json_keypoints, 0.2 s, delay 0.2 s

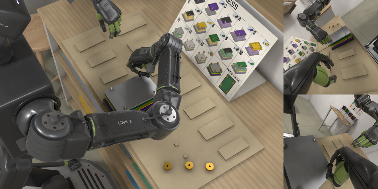R 452 53 86, -1 0 -100, -51 86 0, 4, tips 17 32 107, 19 58 107, 7 45 65, -10 42 58, -22 41 53. L 438 268 128, 0 0 -100, -25 97 -1, 30, tips 15 -25 125, 24 -69 126, 6 -70 126, -10 -40 66, -21 -39 60. Base. Camera 3 -709 1191, 30 50 -81, 85 -52 0
{"right": {"points": [452.2, 53.2, 206.0, 457.7, 42.6, 85.9, 445.4, 63.6, 86.0], "thumb": [17.4, 32.1, 107.3], "index": [18.8, 58.3, 107.4], "middle": [6.6, 44.5, 64.7], "ring": [-9.7, 42.0, 57.9], "little": [-21.8, 40.7, 52.6]}, "left": {"points": [437.3, 268.1, 248.5, 431.3, 291.6, 128.4, 443.9, 243.4, 128.6], "thumb": [15.3, -24.7, 124.7], "index": [24.0, -69.5, 125.6], "middle": [6.1, -69.5, 125.5], "ring": [-9.7, -40.0, 66.0], "little": [-21.2, -39.3, 59.7]}, "base": [0.0, 0.0, 0.000]}

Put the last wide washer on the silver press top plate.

{"right": {"points": [452.6, 53.3, 201.9, 456.9, 44.5, 81.9, 446.8, 61.8, 82.0], "thumb": [17.5, 36.3, 104.8], "index": [19.4, 54.3, 106.2], "middle": [6.7, 44.6, 64.7], "ring": [-9.8, 42.1, 57.8], "little": [-21.2, 41.0, 53.3]}, "left": {"points": [437.2, 268.2, 248.5, 431.4, 291.4, 128.4, 443.8, 243.8, 128.7], "thumb": [15.4, -25.3, 124.0], "index": [24.2, -69.2, 125.8], "middle": [6.0, -69.7, 125.6], "little": [-21.0, -39.3, 59.8]}, "base": [0.1, 0.0, 0.000]}
